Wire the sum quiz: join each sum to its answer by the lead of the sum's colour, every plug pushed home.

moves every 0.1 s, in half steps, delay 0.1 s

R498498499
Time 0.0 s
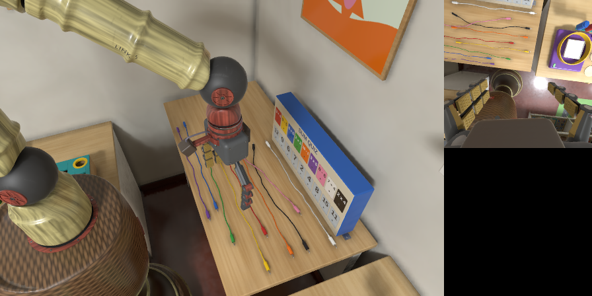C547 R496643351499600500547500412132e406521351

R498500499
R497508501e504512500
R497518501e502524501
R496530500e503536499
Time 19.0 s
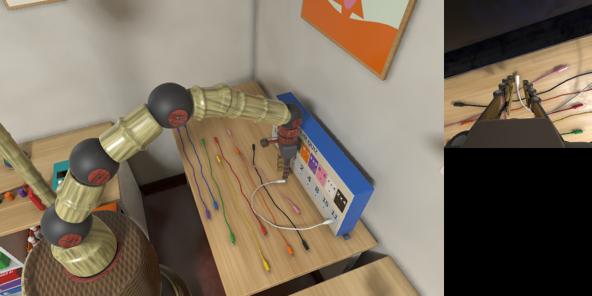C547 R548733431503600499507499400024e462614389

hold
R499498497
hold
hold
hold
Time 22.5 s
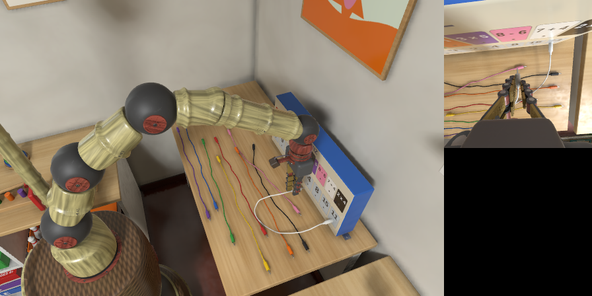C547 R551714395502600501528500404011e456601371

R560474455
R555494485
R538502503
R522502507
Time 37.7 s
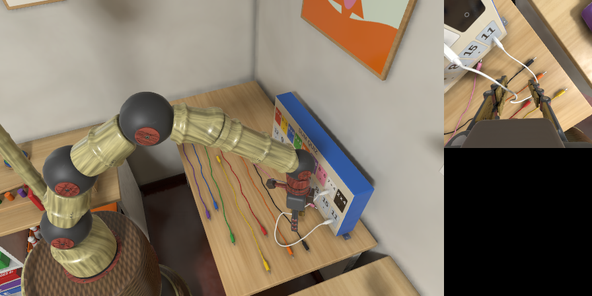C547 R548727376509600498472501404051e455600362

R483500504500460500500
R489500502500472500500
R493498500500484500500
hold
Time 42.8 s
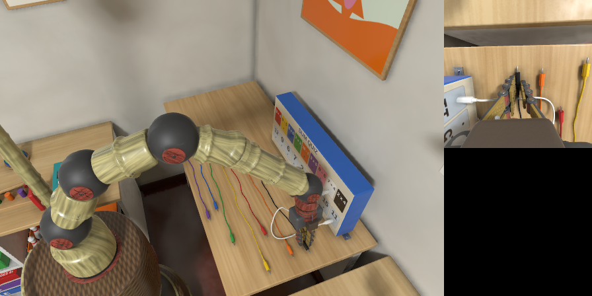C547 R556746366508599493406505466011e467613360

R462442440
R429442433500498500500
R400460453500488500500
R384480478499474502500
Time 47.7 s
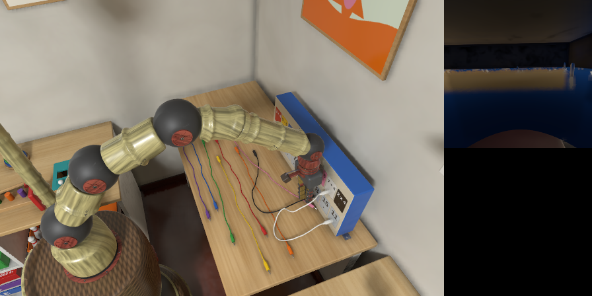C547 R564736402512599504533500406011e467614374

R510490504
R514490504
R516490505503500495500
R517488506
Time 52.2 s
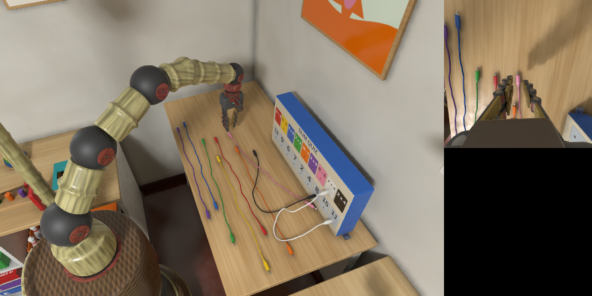C547 R497734503491599505590506542024e442622423

hold
hold
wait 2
R500494496
hold
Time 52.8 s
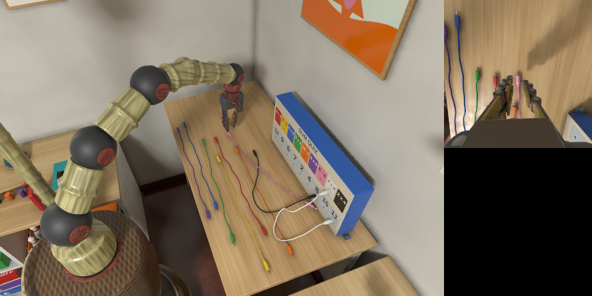C547 R497734503491599505590506542024e442622423

hold
hold
R505518482
R508538469501500498500
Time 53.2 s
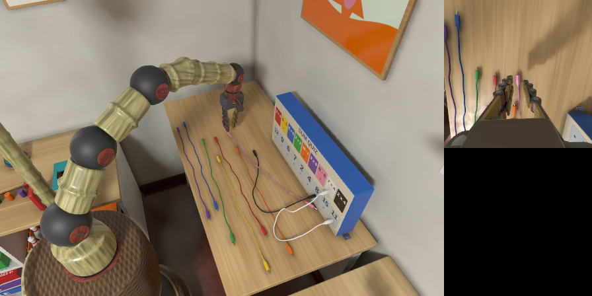C547 R497734502491599505590506542024e442621423

R506552473
R500546488
R498532496
R497514498501500498476
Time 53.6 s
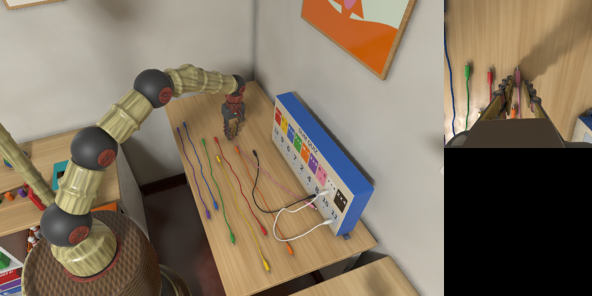C547 R498745498492599505590505542024e444624422

R497502498
R497502498
hold
hold
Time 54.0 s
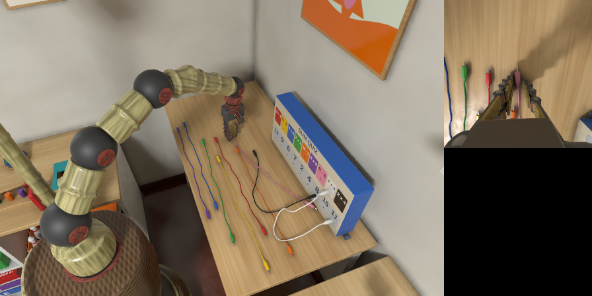C547 R498746498493600506591504542023e444625423

R498502496
hold
hold
hold
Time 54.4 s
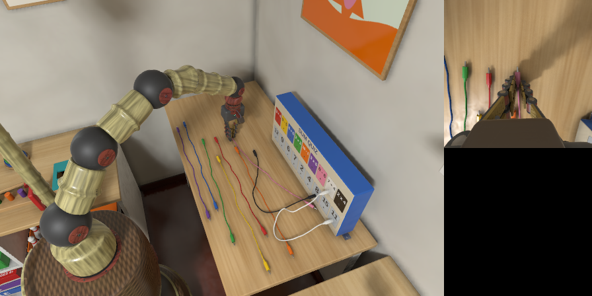C547 R498746498492600506590505542011e444625423

hold
R495476511
R487450527
R473432557500500500500
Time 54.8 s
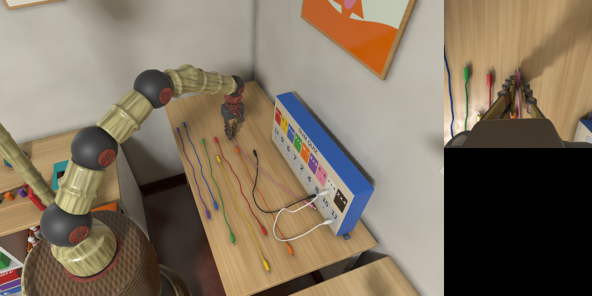C547 R497744500492600506590505542011e444625423

R458434580
R448450597
R442462603
R435468598
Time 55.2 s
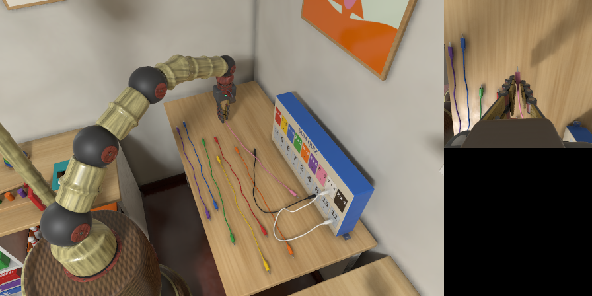C547 R488732518492600505590505542011e439626430

R427470591
R414470575502502501500
R407472552502506501500
R427476496503516499500
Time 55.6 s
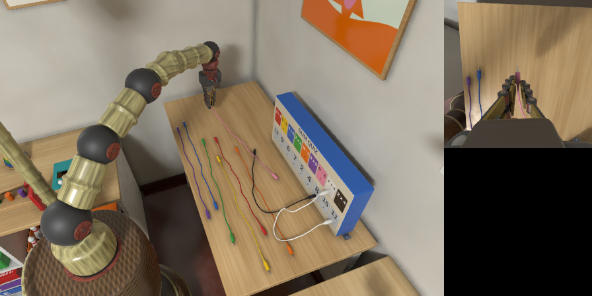C547 R472727537492600505591505541011e431634440

R451482440503524499500
R476486399502530501500
R499490383500536500500
R515498379499542502500
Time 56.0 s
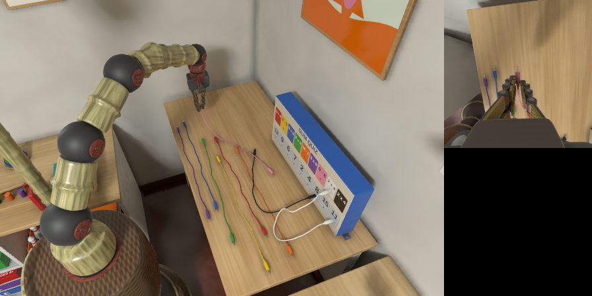C547 R463724524494599508597504523011e424617432

R525500379497546501500
R533500378497548501500
R539498380498550499500
R544500383498552499500
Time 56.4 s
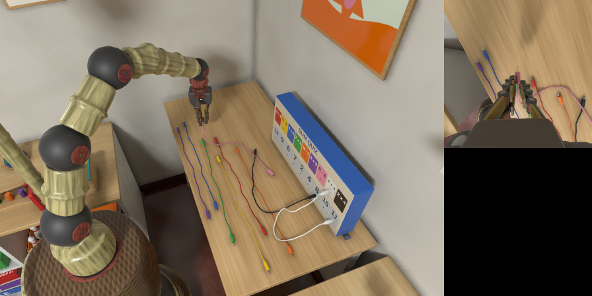C547 R469725498497599510599504489011e423602415

R549500386497554498500
R555502388497554498500
R558502390497554498500
R563504391498554499500
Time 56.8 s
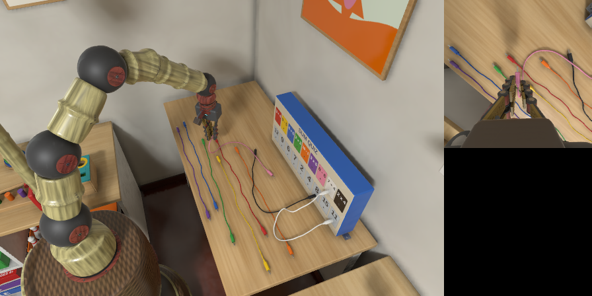C547 R480725474502600509587503451011e424595402

R568504397498552499500
R573504400497550498500
R577506402497548498500
R581506407497546498500
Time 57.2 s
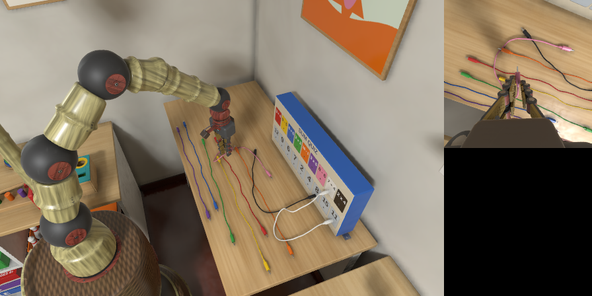C547 R495727453506600507563502422011e428593393

R587506413497542498500
R594506420497536498500
R598508425498530499500
R606510435498520499500
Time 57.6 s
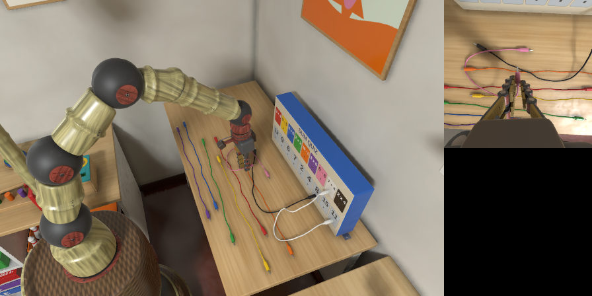C547 R513729435507600504537501407011e437595387

R613512446
R612512462
R604512481
R588510497
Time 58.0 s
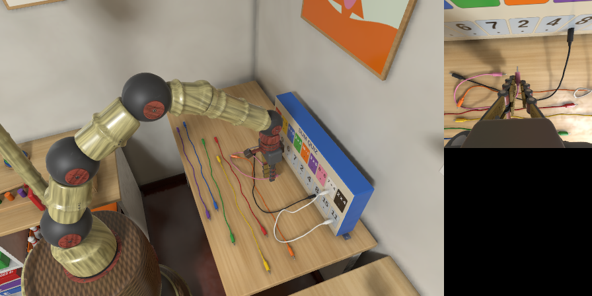C547 R537732425507600502531500405011e451603384

R566510509
R545506512
R527504510
R515498507
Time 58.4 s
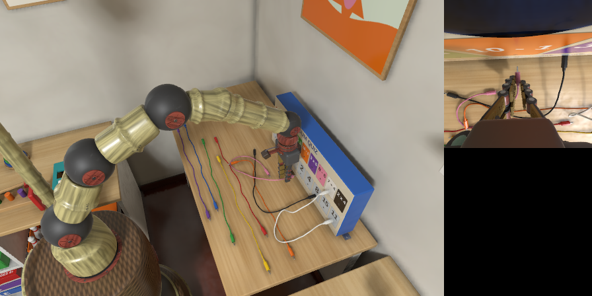C547 R550735426507600502531500405011e461612386

R506498502501500498500
hold
hold
hold
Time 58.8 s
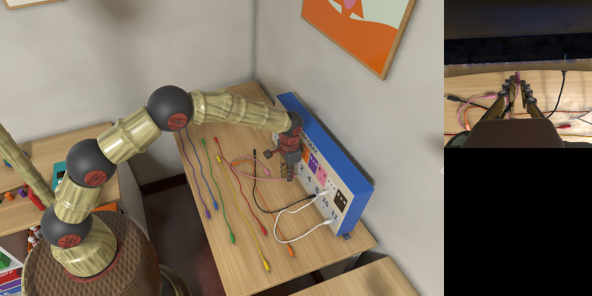C547 R551735427508600503531500405011e462614386

hold
hold
R497498501
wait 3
R507494500501498498500
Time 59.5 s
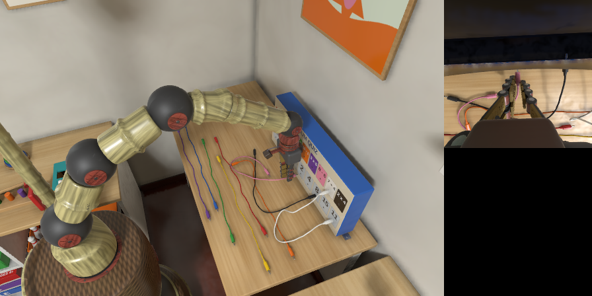C547 R551736427508600503531500405011e462614387

R513494501502496497500
R513494501
R509496501
R508496503
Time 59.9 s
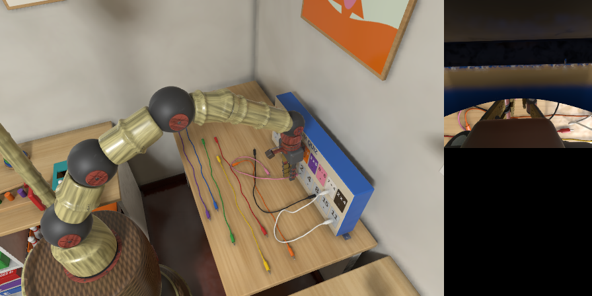C547 R554735428509599504533500406011e463615386

R510496504
R508494503
hold
hold
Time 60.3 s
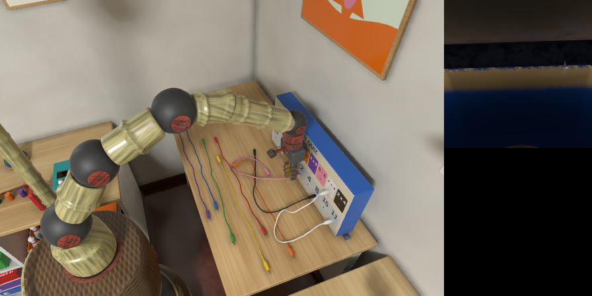C547 R555735428509600503533500405011e464616387

hold
hold
hold
R502494501502500494500
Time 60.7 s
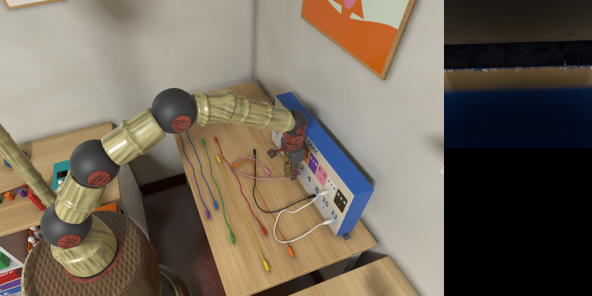C547 R555735428509600503533500405011e464616387

R503492499504500490500
hold
R504490500
R508492503
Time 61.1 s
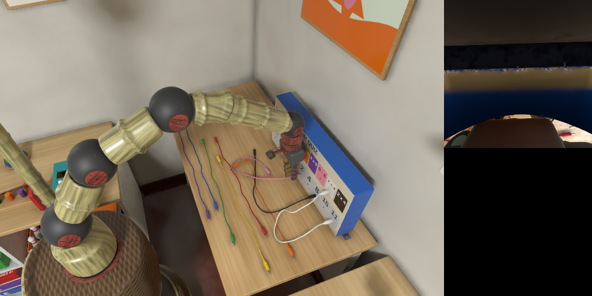C547 R555735428512599504533500405011e463615386

R512492503500500496500
R514492504
R517490504
R517490504
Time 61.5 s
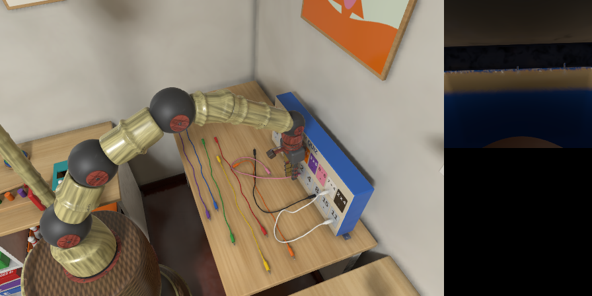C547 R556735429512599504532500405011e463616387

R517490504
hold
Re507492504
hold
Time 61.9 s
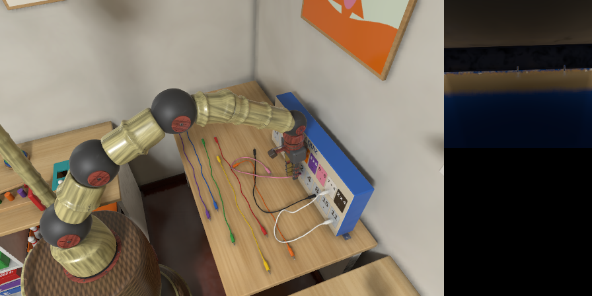C547 R557735429512599504533500405011e464617387

hold
R504494500502500497500
R499496497500500500513
R498496496
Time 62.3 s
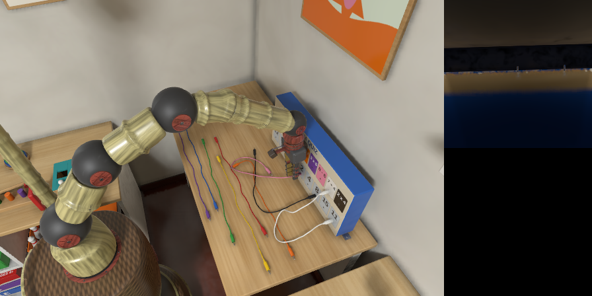C547 R557735429512599504533500405011e464616387

hold
hold
hold
hold
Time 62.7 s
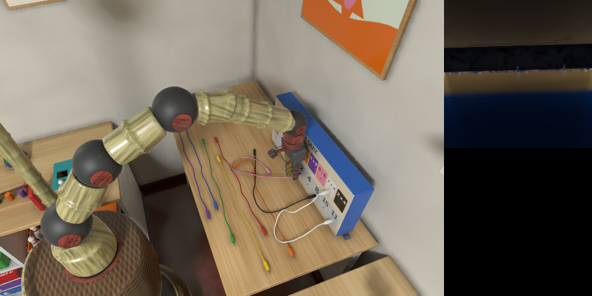C547 R557735429512599504533500405016e464615387

hold
hold
R495494497
R483476494500502500500
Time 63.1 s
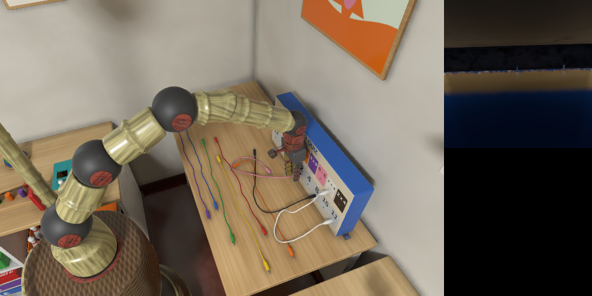C547 R557735429512599504533500405024e464615387

R465456487500508500500
R434448477502526501500
R410454466502542501500
R402470464502552501500
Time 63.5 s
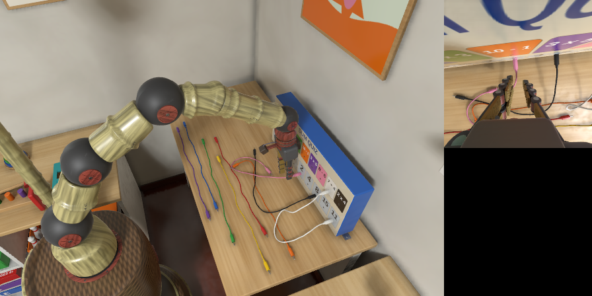C547 R547728425512599503520500402024e457607385

R407486464501556503500
R413496466502558504500
R417498466502558504500
R419498467502558504500
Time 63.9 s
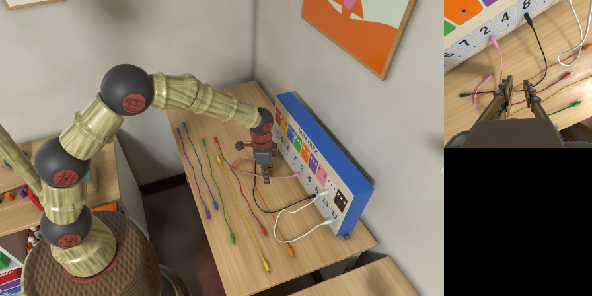C547 R527725418512599499479502402024e443595380

R421498468502558501500
R421500468502558501500
R419502467502556501500
R417504466503556502500
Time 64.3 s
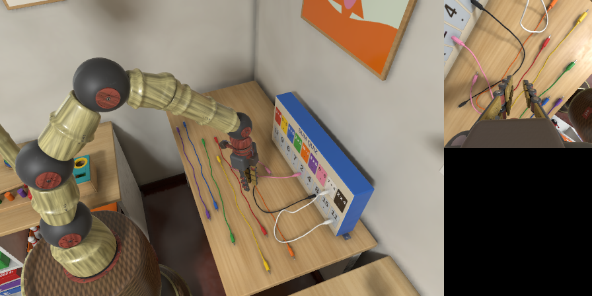C547 R510725411511599496440503420024e433589376

R416504465503556502500
R410508462502558501500
R404510460502556501500
R406514461502546501500
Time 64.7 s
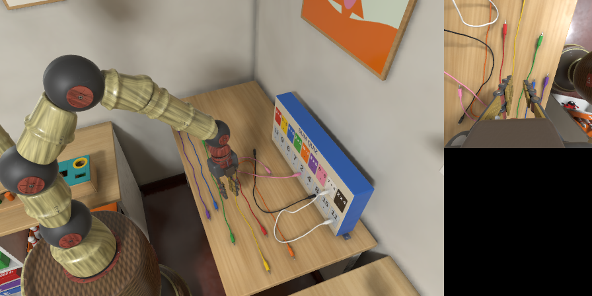C547 R491727404509599493413504451024e422584372

R416516465502534501500
R435518472500520500500
R452516479
R471514486
